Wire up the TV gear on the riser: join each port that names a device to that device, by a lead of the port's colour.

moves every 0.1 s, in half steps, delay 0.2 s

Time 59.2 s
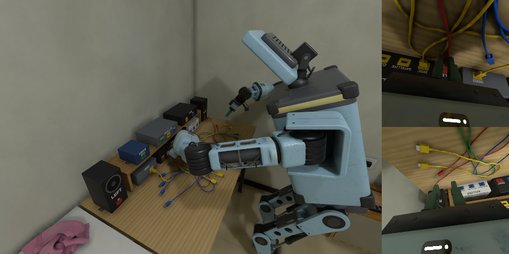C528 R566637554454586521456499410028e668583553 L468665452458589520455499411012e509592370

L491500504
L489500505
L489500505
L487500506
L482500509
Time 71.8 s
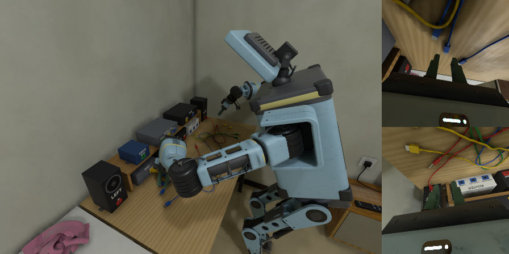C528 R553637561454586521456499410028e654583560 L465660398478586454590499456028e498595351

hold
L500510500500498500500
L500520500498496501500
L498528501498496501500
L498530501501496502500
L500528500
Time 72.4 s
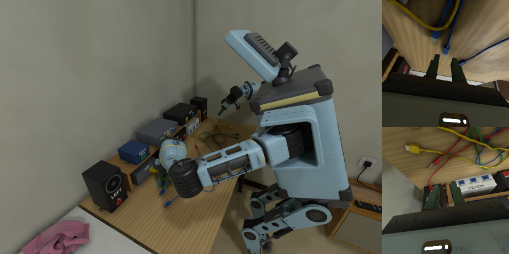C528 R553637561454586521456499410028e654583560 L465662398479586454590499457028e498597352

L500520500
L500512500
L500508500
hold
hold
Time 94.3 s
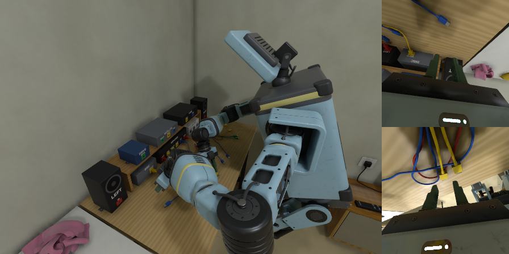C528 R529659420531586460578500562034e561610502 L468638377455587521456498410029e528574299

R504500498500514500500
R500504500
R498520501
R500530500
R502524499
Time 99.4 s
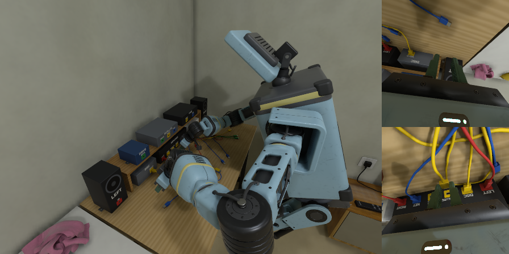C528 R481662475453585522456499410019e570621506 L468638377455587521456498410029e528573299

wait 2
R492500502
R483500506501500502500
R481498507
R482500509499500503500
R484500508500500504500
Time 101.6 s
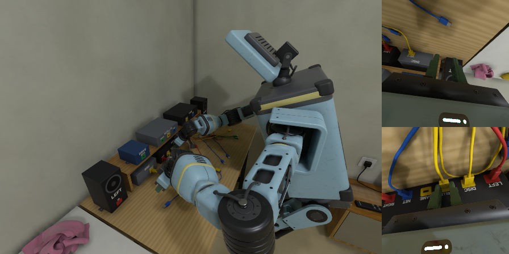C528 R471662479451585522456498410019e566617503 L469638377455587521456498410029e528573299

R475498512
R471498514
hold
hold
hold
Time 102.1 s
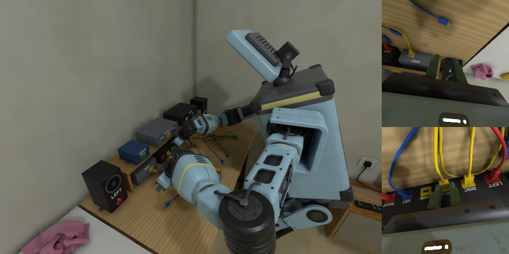C528 R471662479453586522456499410019e565616502 L469637377455587521456498410029e528573299

R468498516
R464498518
hold
R471500514
hold
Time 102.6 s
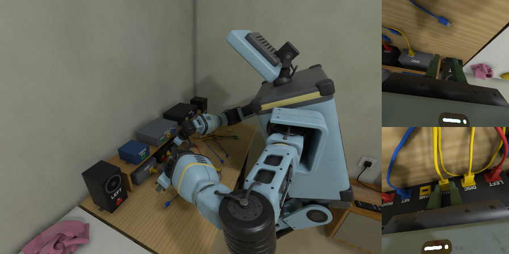C528 R470662480453586522456499410020e565616502 L469637377455587521456498410029e528573299

hold
R479500511
R486502507
R489502505e502500508
R494504501
hold
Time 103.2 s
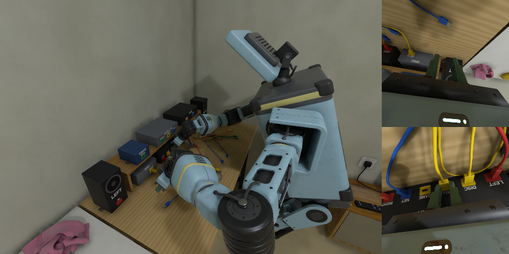C528 R470662480452585523456499410019e565617502 L468638377455587521456498410029e528573299

R496506500499500503510
hold
R500508500
R502508499
R505506497
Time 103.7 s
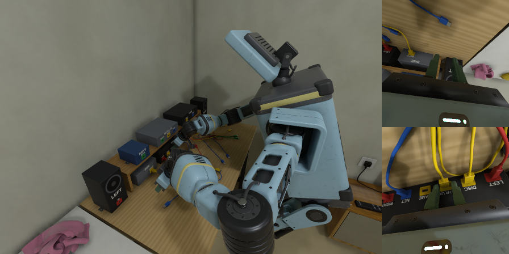C528 R470662480450583523456498410029e565617503 L468638377455587521456498410029e528573299

R507502496
R507502496
hold
hold
R500500500500500500471
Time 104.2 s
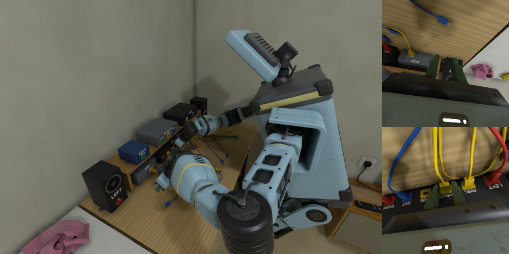C528 R471663479450584523456498410029e566618504 L468638377455587521456498410029e528573299

hold
hold
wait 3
R496500502
R495500503
R491500504
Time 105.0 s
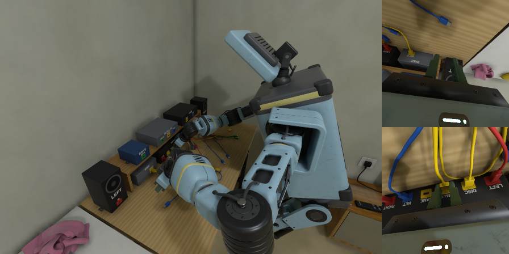C528 R472664479450584523456498410019e567618504 L468638377455587521456498410029e528573299

R489500505
R486500507
R484500508
R482500509
R480500510
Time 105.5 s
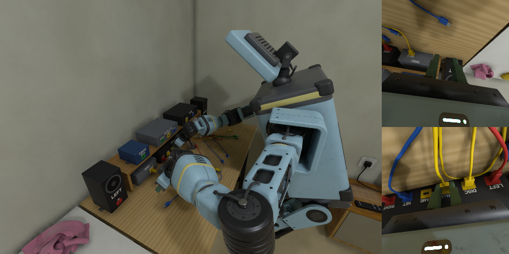C528 R471663479451584522455498411019e566617503 L468638377455587521456498410029e528573299

hold
hold
hold
R479500511
R475500512
R473500513
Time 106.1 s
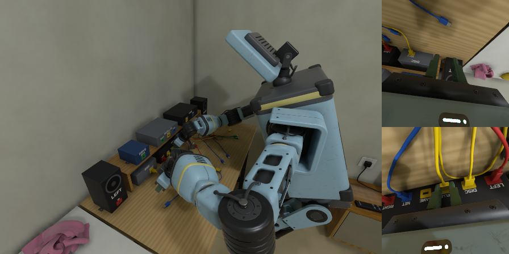C528 R471664479452585522455498411019e566617503 L469638377455587521456498410029e528573299

hold
hold
R470500515
R466500517
hold
hold
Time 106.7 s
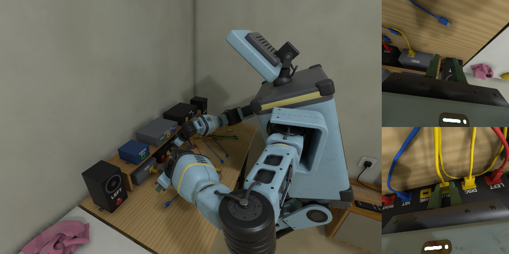C528 R471664479453585522455498411019e565617502 L469637377455587521456498410029e528573299

R470498515
hold
hold
R477498512
R486498507
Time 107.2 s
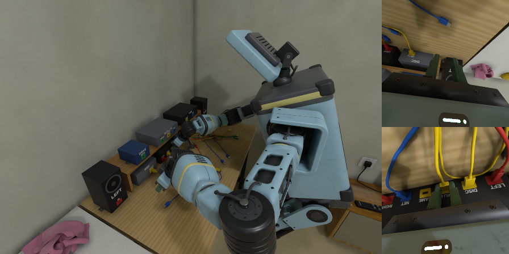C528 R470664480453586522456499410019e565616502 L469637377455587521456498410029e528573299

R494498501
R501498497
R501498497
hold
R501498497
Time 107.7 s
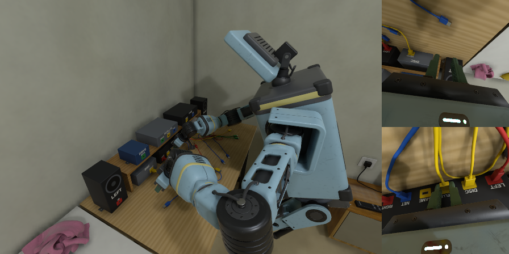C528 R470664480450584523456498410019e566618503 L468638377455587521456498410029e528573299

hold
R503498496500500500516 L501500502
L506500513500502500500
R504498498 L512502530500504500500
R506490499 L520504557499508498500
R516478496 L528506582499510498500
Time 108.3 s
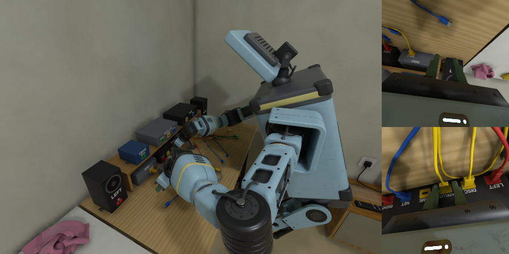C528 R471663479450583523456498410035e566618503 L469638378455587521455499411029e527574299

R535458498e512500534 L535508597500514500500
R555446506e520500550 L536508603500518500500
R568446529 L537506607502520499500
R576460549 L537508607502522499500e441504579
R578474566499500498500 L536508605500524500500
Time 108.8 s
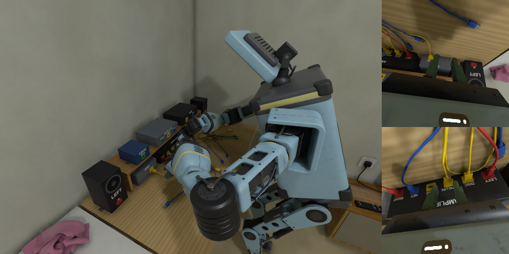C528 R478655479450583523456498410035e569618510 L476640400458587526445499416029e514576312

R577482573 L535506606500524500500
R574486577500500496500 L536508605500524500500
R572488578e569494571 L536506605500526500500
R573488580e575488570 L536508605500526500500e469506594
R574488577499500498500e579486565 L536508605502526499500e476506595
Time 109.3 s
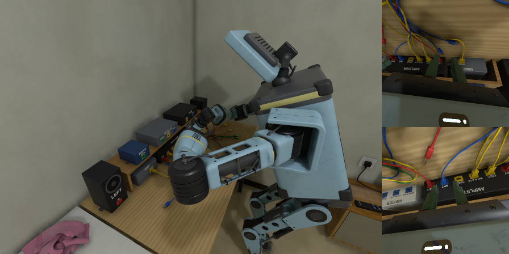C528 R498648496451584522456498410035e585620529 L486642429465587535428499430029e499579335

R572486578e583482559 L537506607502526499500e481508597
R572486578498500496500e585476554 L536506605500524500500e488508597
R571488576e589470549 L536506603500524500500e494508597
R572488578e593464548 L536508605500524500500e502508597
R573488575499500498500e595458542 L536510603502520499500e508510597
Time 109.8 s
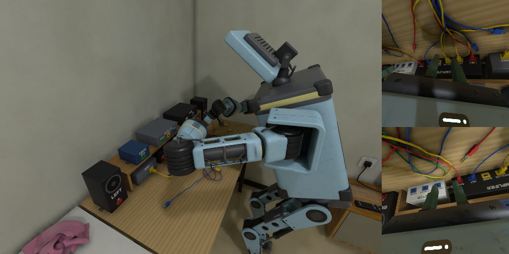C528 R518644517452585522456498410035e607616547 L496644458475587542414500449029e493581361

R574486577e598448536 L536512603503518501500e514512596
R571486576499500498500e597440530 L533526593501518502500e520518589
R571486576e597432523 L528542580500516500500e524526575
R569488575499500498500e593426516 L517554552500510500500e520532550
R565488568e587422508 L508554525501506502500
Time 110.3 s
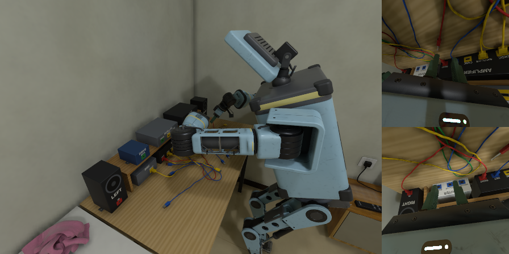C528 R538640539453586521456498410035e634603558 L506648486484587546406500467029e496584388

R554490556e568428502 L502542508
R542490544 L498526501502502499500
R529496532 L499514498
R517498521
R507498510
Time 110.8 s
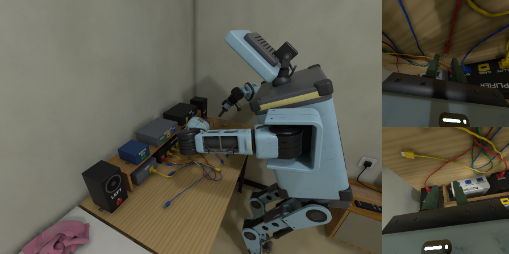C528 R554637555454586521456498410035e655584560 L508660494486587547404500473029e499591395

hold
hold
hold
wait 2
R497500499 L498500501
hold
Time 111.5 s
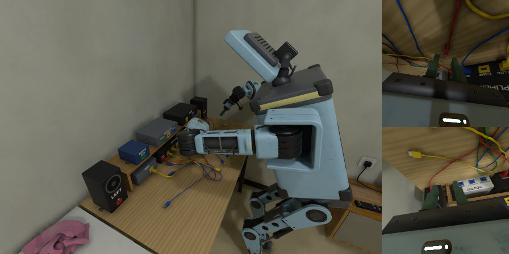C528 R557637558454586521456499410035e658580559 L508660494487587548404500473029e499591395

hold
hold
L497508504500496500500
L496520509498494501500
L496528511498492501500
L498530510501490502500
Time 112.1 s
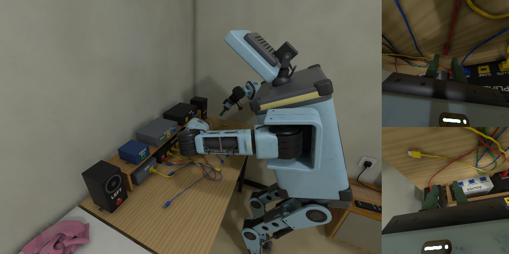C528 R556637558454586521456499410035e657581559 L508662494486587547404500471029e500592395

L498528505
L499522503
L498514501
hold
L500502500
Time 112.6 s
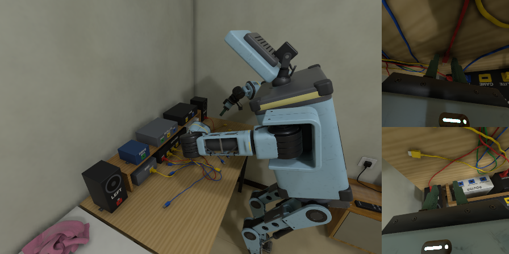C528 R556637558454586521456499410035e657581559 L507669496483587547406499467029e502597398

L500502500500500500471
hold
hold
hold
hold
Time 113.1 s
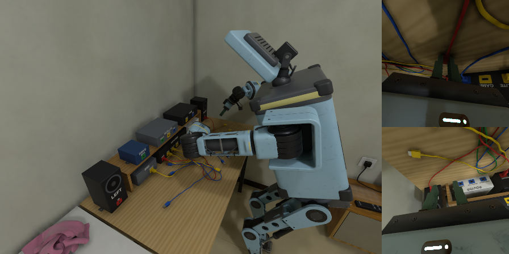C528 R556637558454586521456499410035e657581559 L507669496483587547406499467012e503597399

hold
L499486498
L496470493
L486456471499496498500
L474450448499494498500e471466447
R500500500 L460462424500492500500e468466427
L453482410500488500500e473478411
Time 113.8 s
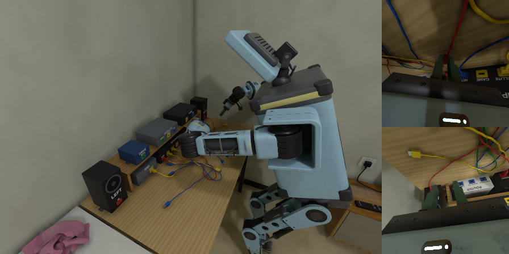C528 R556637558454586521456498410035e657581559 L506663494482587546406499466012e500594395

L449494402499486498500e480488407
L448498401499484498500e488490408
L449500402498482501500e494492407
L449498402498482501500e500490411
L448500401500482500500e505488411
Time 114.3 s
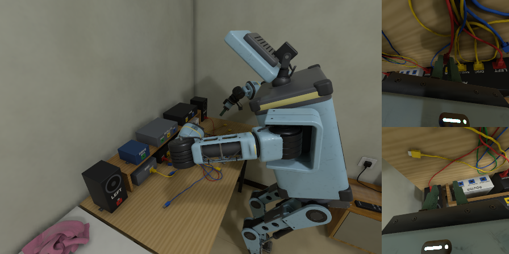C528 R556637558454586521456498410035e657581559 L493658469478587544411500455012e494589372

L448500401500480500500e510488412
L449500402499480498500e514490417
L447498402499480498500e518488420
L448500401500478500500e522488422
L448498401498478501500e525484425
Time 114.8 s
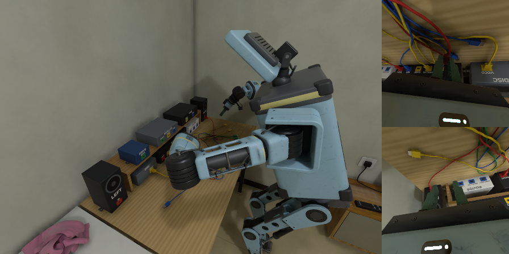C528 R556637558454586521456498410035e657580559 L479657442470587539420500440012e496586348

L447498402498480501500
L447498402500480500500
L448500401500480500500
L448498401500480500500
L448498401500480500500e531486451
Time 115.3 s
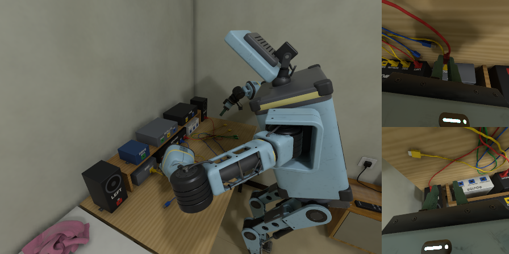C528 R556637558454586521456498410035e657581559 L465657415463587532434499425012e503582328

L447500403500482500500e527482460
L447502402498484501500
L446506404498486501500
L442516415500488500500
L439524432500490500500
